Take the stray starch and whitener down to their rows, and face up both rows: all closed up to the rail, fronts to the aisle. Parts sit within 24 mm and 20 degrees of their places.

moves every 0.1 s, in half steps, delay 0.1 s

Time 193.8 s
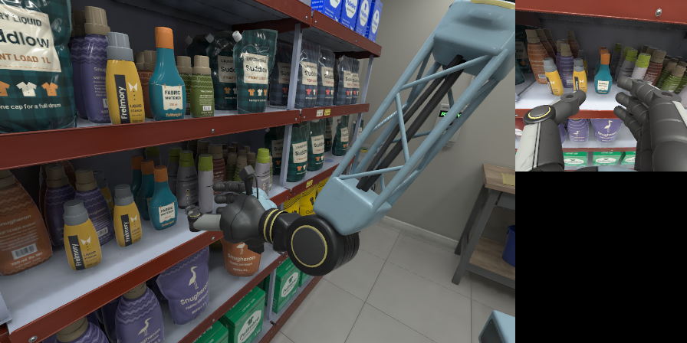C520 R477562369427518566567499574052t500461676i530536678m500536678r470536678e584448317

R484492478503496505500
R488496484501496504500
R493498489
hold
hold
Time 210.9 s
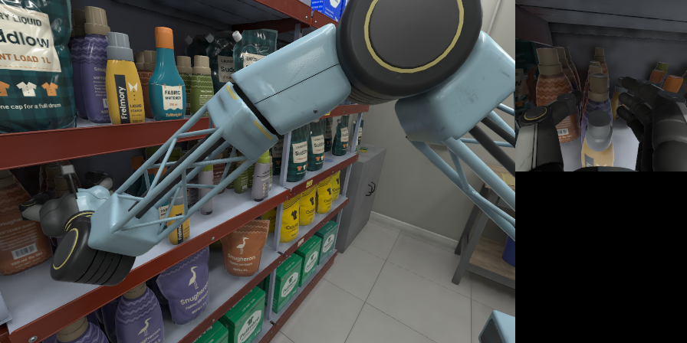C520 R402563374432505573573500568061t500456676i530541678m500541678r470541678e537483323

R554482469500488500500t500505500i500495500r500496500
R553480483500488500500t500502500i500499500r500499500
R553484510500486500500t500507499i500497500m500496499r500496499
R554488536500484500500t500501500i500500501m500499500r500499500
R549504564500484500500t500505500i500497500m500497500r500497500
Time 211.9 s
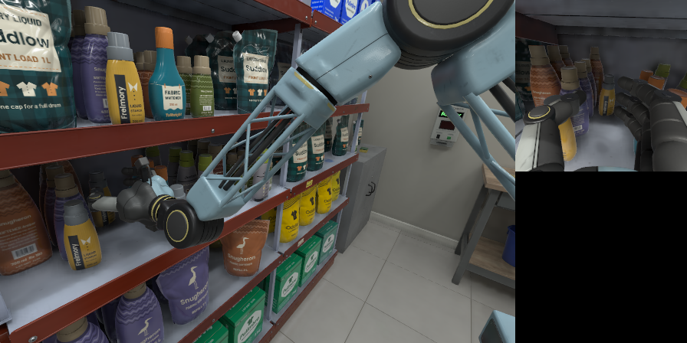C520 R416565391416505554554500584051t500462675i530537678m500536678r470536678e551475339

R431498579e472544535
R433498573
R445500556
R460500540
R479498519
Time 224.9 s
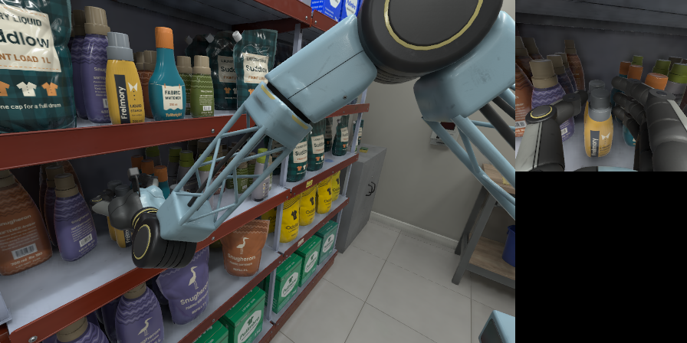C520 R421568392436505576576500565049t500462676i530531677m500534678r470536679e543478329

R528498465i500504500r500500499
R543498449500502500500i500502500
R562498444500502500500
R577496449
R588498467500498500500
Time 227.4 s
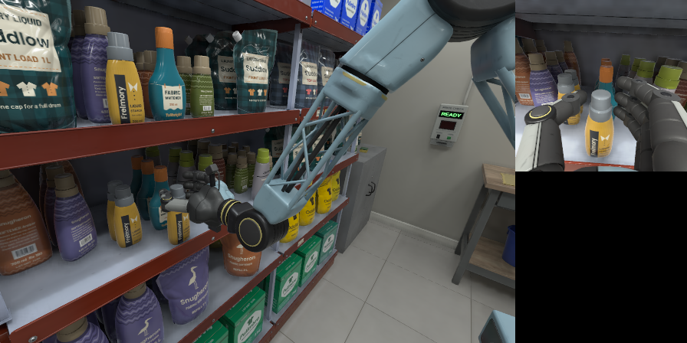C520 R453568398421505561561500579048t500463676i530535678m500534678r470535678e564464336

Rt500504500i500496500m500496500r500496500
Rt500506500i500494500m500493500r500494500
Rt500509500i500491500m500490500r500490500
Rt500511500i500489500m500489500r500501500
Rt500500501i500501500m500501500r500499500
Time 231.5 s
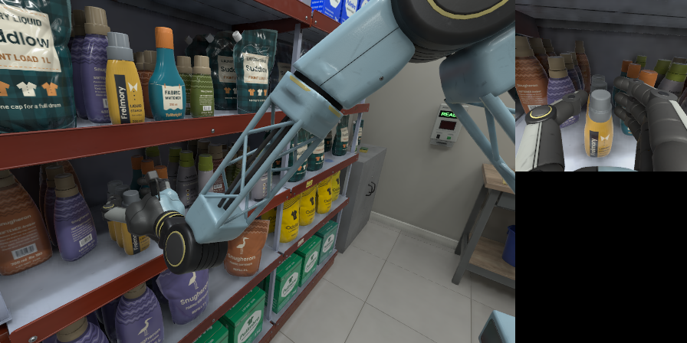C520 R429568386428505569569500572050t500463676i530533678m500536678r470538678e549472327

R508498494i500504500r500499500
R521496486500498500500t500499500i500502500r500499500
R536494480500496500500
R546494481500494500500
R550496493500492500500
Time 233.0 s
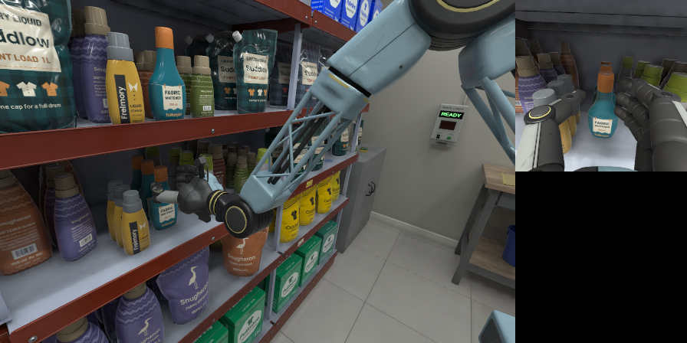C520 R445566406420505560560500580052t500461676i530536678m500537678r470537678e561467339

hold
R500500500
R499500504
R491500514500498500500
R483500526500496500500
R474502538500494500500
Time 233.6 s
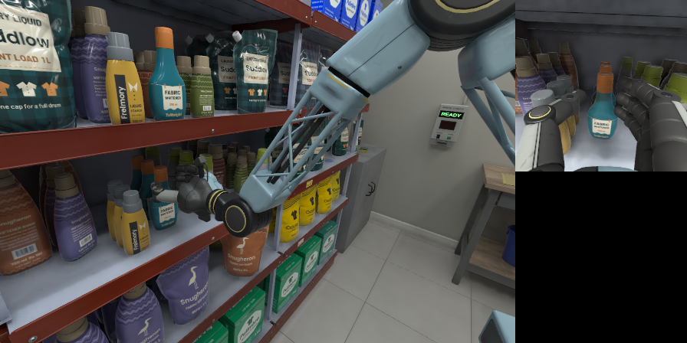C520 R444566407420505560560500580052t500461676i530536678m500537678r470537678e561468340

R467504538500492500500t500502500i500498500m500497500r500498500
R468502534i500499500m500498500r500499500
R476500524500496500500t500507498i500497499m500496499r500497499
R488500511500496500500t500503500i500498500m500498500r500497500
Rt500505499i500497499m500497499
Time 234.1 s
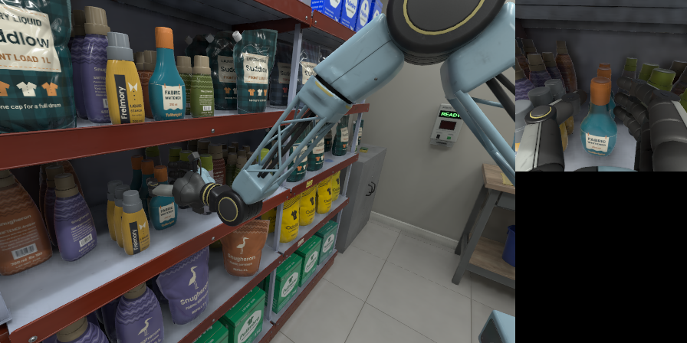C520 R437567415417505556556500583045t500465675i530534678m500533678r470534678e559472345

Rt500499500i500499500m500499500r500499500
Rt500502500i500499500m500499500r500499500
Rt500506499i500497500m500496500r500497500
Rt500502500i500498500m500497500r500497500
Rt500504500i500495500m500495500r500494500
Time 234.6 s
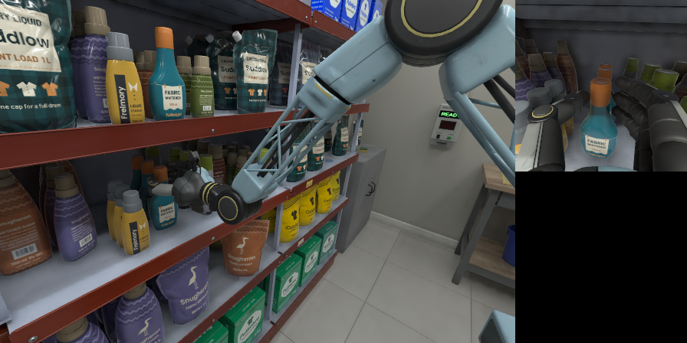C520 R437567415417505555555500583037t500469675i530531677m500530678r470531678e559471346

Rt500498501i500493501m500493500r500492500
Ri500490501m500490500r500501500
Rt500501500i500497500m500498500r500499499
Rt500508498i500501499r500498499
Rt500513496i500500498m500499498r500493498
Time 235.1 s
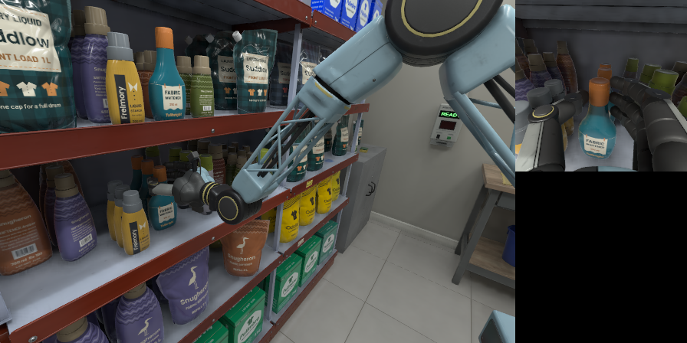C520 R437567415417505555555500583033t500468676i530524678m500524678r470529678e559471346

Rt500515495i500497498m500496498r500492498
R500498500t500513496m500494498r500491498
R500496500i500495499m500493498r500490498
R500494500
R500490500
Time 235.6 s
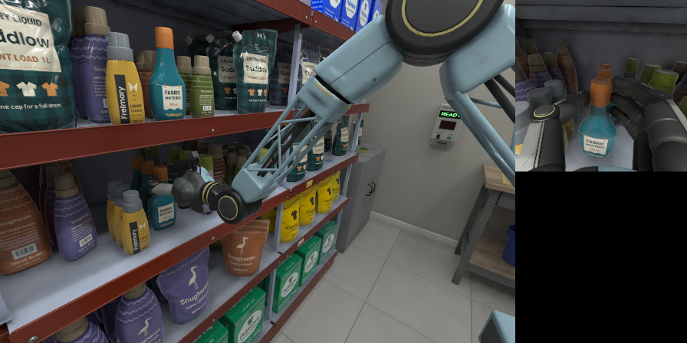C520 R437566415417505555555500583030t500471675i530525677m500525677r470528678e559471345

R500486500
hold
hold
R500498500
hold
hold
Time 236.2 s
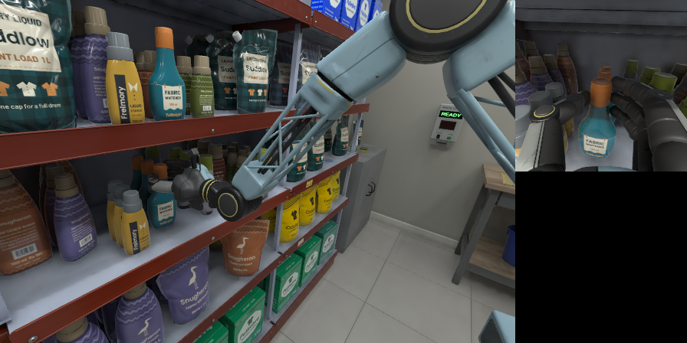C520 R437565415417505555555500583030t500471675i530525677m500525677r470528678e560470345

hold
hold
R518496502
R541494504500498500500
R570492509500496500500
R589492515500494500500e547472504
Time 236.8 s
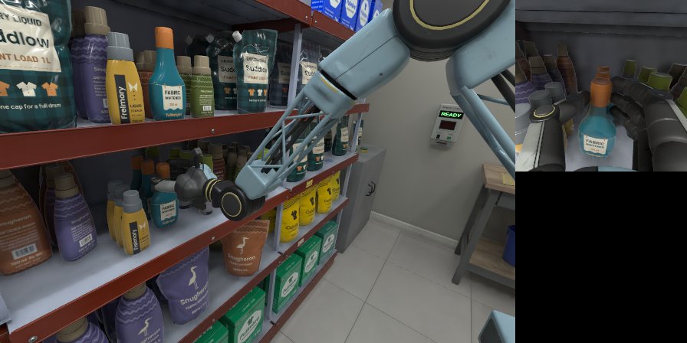C520 R442564416417505555555500584030t500471675i530525677m500525677r470528678e565468346

R602492521500494500500
R606494523500494500500
R598496522500494500500
R580500519
R551508510500496500500
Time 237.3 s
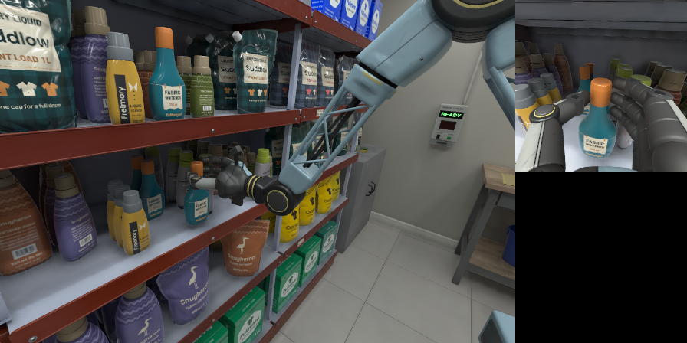C520 R469563421414506551551500586030t500471675i530525677m500525677r470528678e577461348

R528516505
R511520504
R504518501t500509498i500496499m500495499r500493498
R499510497t500503500i500499500m500498500r500498500
R496504492t500499500i500501500m500501500r500501500
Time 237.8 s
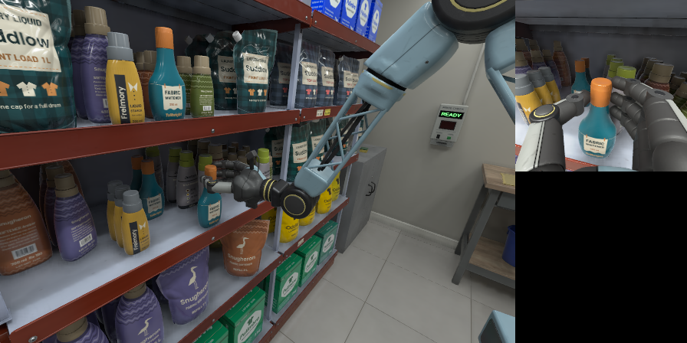C520 R472567422413505550550500587031t500470675i530525677m500525677r470528678e577462350

hold
Ri500502500m500501500r500501500
Rt500500499m500501500
Rt500498500i500504500m500503500r500502500
Rt500493500i500509500m500509500r500507499
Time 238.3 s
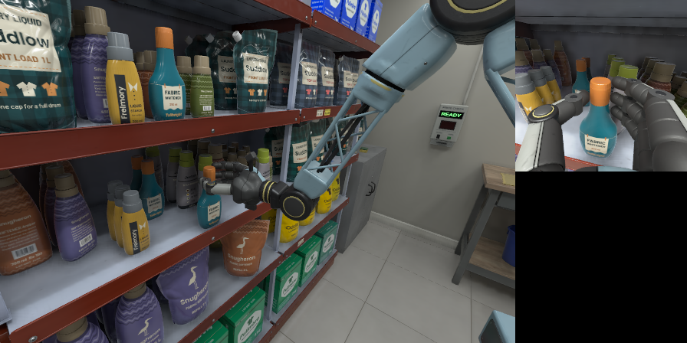C520 R472567421413506550550500587037t500468675i530528677m500528678r470531678e577463350

Rt500491500i500509500m500509500
R506496495500502500500r500504500
R517494484500504500500t500497500
R528490471500508500500m500502500
R531488460500510500500
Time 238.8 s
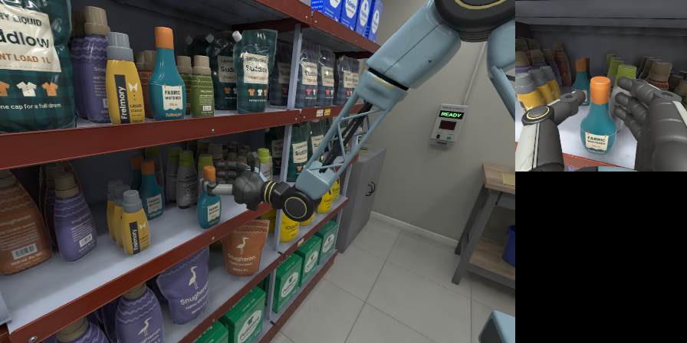C520 R475566418415506552552500585052t500460675i530536678m500536678r470537678e578461347

R518486449500512500500t500501501
R500486439502514501500
R474486435499514502500
R450490438499514502500
R426492450500512500500
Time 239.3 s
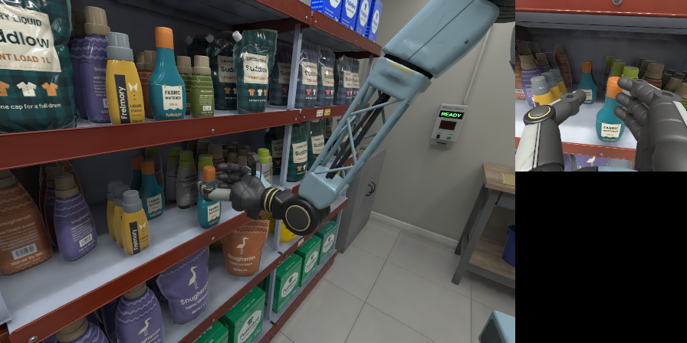C520 R473563404421505561561500579052t500461676i530536678m500537678r470537678e576457337

R409496463500508500500
R400496486500504500500
R401498509500502500500
R405500535
R414502555e456538522
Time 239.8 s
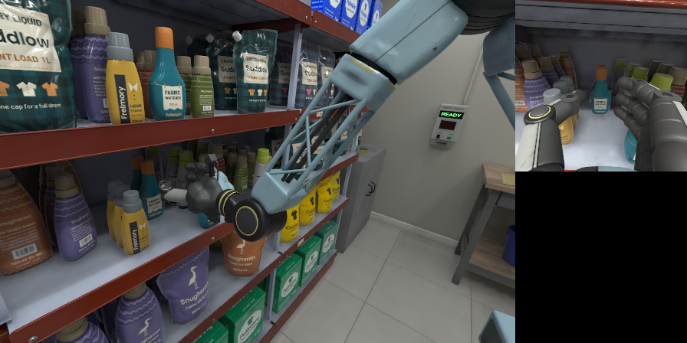C520 R449562402424505565565500576052t500461676i530536678m500537678r470537678e565463336

R426506569500498500500
R438508573
R452510567
R465508552
R480504531
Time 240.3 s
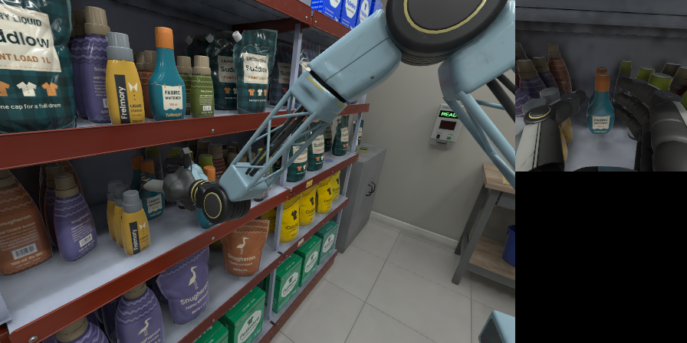C520 R433565418423505564564500577052t500461676i530536678m500537678r470537678e556473344

R493502515
hold
R502500501
hold
R499500502
R491502510500502500500
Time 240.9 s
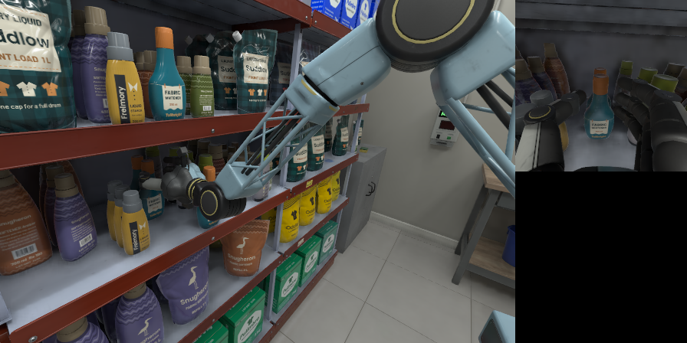C520 R432565419423505564564500577052t500461676i530536678m500537678r470537678e556474345

R479504521
R466508529500504500500
R460510534500504500500t500502500i500499501m500499501r500498500
R462508528500504500500t500501500i500501501m500500501r500499500
R471506520t500505499i500498500m500498500r500498500
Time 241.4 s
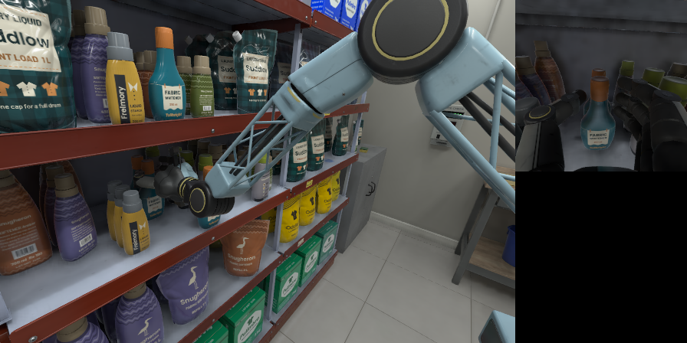C520 R424567426425505566566500575051t500462676i530536678m500536678r470536678e550480347

R484502510t500502500
Rt500503500
Rt500507498i500496499m500495499r500495499
Rt500502500i500497500m500497500r500497500
Rt500504500i500495500m500494500r500494500
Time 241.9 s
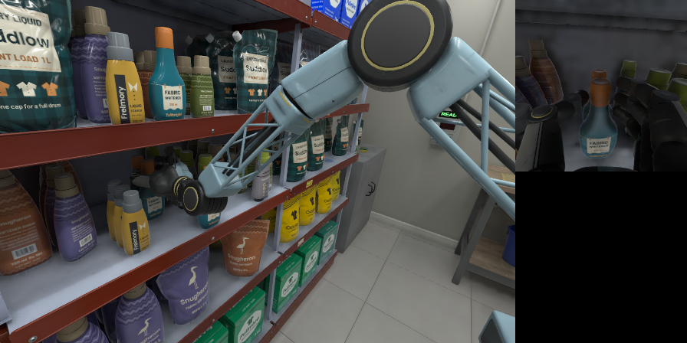C520 R422567427425505566566500575041t500468675i530532677m500532678r470532678e549481348

Rt500506501i500493501m500493501r500493501
Rt500509500i500490500m500490500r500490500
Rt500499500i500489500m500489500r500501500
Rt500503498i500501499m500500499r500496498
Rt500509497i500501499m500500499r500494498
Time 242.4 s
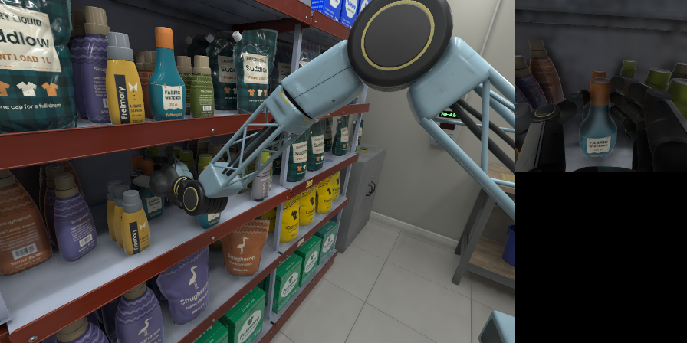C520 R422567427425505566566500575033t500468676i530523678m500524679r470529679e549481348

Rt500516495i500500499m500498498r500491498
Ri500496498m500495498
R500498500t500514496i500494498m500493498r500490497
R500494500i500493498r500489497
R500490500
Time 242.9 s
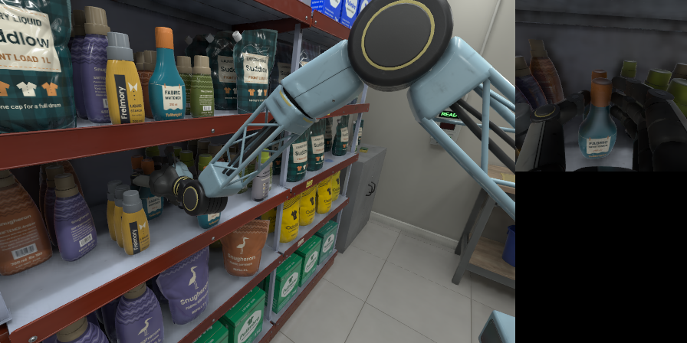C520 R422567427425505566566500575031t500472675i530525677m500526678r470529678e549481348

R502486501
hold
hold
hold
R500496500
R500496500
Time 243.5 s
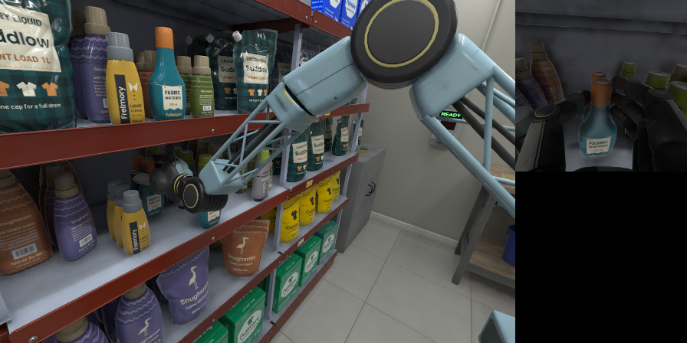C520 R422565427425505566566500575031t500472675i530525677m500526678r470529678e550480347

R500496500
R498496499
hold
hold
hold
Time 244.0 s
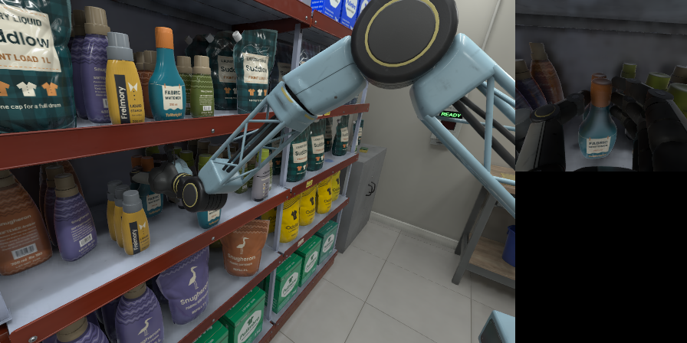C520 R422565427425505566566500575031t500472675i530525677m500526678r470529678e550480347

R511498493
R520498483
R528496477
R534496473
R548496460
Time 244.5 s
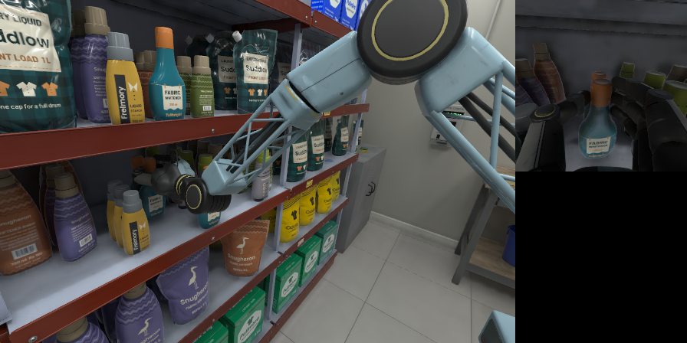C520 R427565423425505566566500575031t500472675i530525677m500526678r470529678e553477345

R562494444
R570490430
R571488421e533454456
R571486421
R567484420500502500500
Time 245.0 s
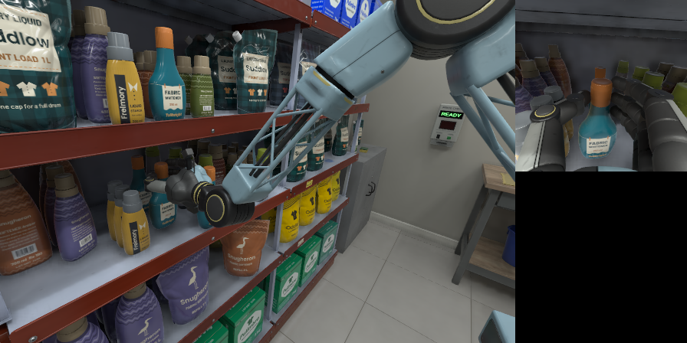C520 R442563408425505566566500575031t500472675i530525677m500526678r470529678e561466337

R550486419
R527488414
R496492406500502500500
R470492401
R448496404500504500500
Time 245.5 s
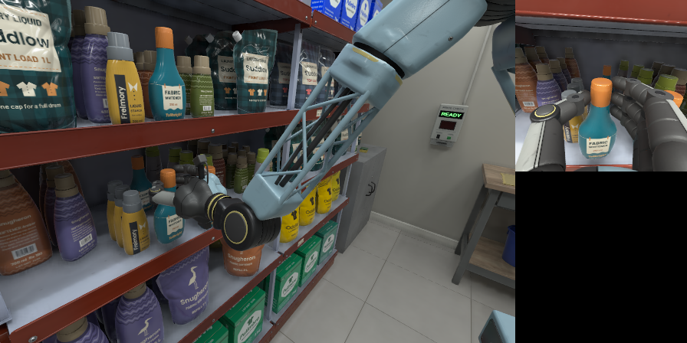C520 R450560387426505567567500574031t500472675i530525677m500526678r470529678e564460326

R438500411500504500500
R436506430500504500500
R436508451
R445512476
R456516495499500502500
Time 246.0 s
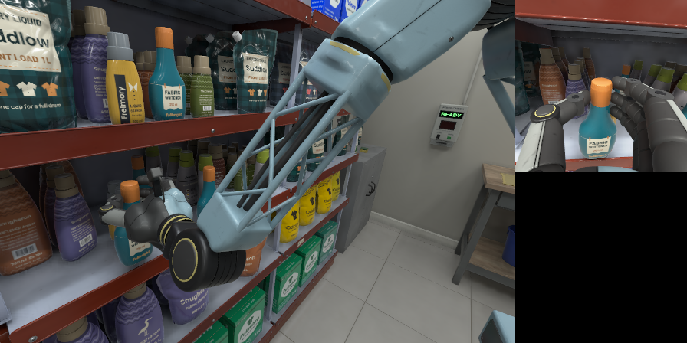C520 R434561369428505569569500572031t500472675i530525677m500526678r470529678e554466320

R474520504
R487522502
R496518501
R498516499t500510498i500495499m500495499r500492498
R499510497t500503499i500498499m500498499r500497499
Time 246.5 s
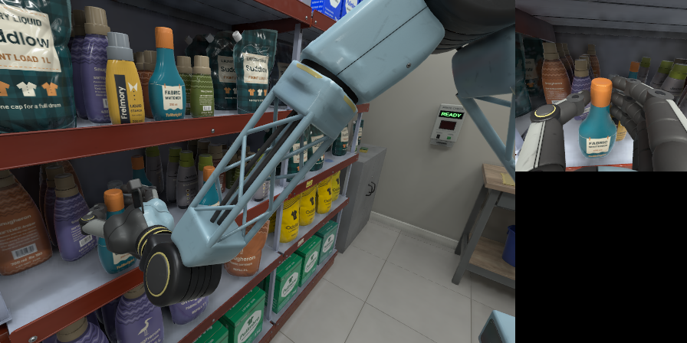C520 R429566369428505569569500572031t500471675i530525677m500526678r470529678e549470322

R495504494t500500499i500501500m500501500r500501500
Rt500500499
Rt500500499i500502500m500501500r500501500
Rt500499500m500501500
Rt500497500i500503500m500503500r500503500
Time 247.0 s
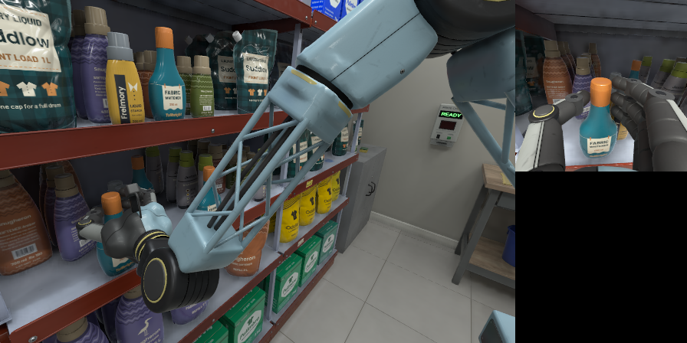C520 R428567368428505569569500572034t500469675i530526677m500527678r470531679e548471321

Rt500493500i500508500m500508500r500506499
Rt500491501i500508501m500509500
Rt500491501i500507501
R502502501t500496500r500501500
Rt500499500
